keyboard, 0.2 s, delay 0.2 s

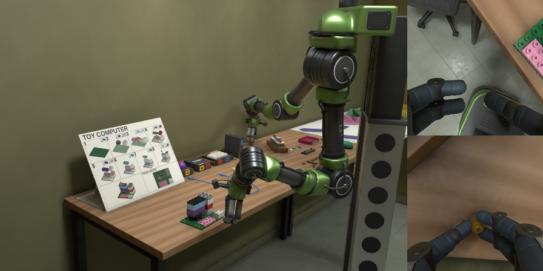R 289 650 2327, -6 99 -11, -42 -12 -90, 4, tips 0 -11 145, 12 10 146, -12 10 147. L 89 604 1234, -24 97 -1, -9 -1 100, 19, tips 0 19 129, 12 -18 130, -12 -18 130. Base. Camera 672, 1 26 97, 100 -2 0

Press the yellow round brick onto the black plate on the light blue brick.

R> r18 s1 x4 L> x1
